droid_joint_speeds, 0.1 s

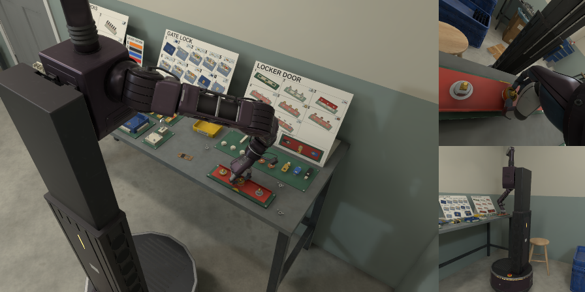R joints 63 49 -117 69 -60 66 34, 330 -302 823, 0 0 -100, -87 49 0, 13, tips 13 21 90, 14 57 92, 5 36 59, -8 33 53, -17 33 48. Torso joints 807. Base. Camera -409 -734 1803, 59 42 -68, 58 -81 0

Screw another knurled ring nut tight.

[-0.34, 0.52, 0.35, 0.27, 0.77, -0.87, 1.02, 1.00, 0.000, 0.000, 0.000, 0.000, 0.000, 0.000, 0.000, 0.000, -0.014, 0.000, 0.000, 0.000, 0.000, 0.000, 0.000, 0.000, 0.000, 0.000, 0.00]
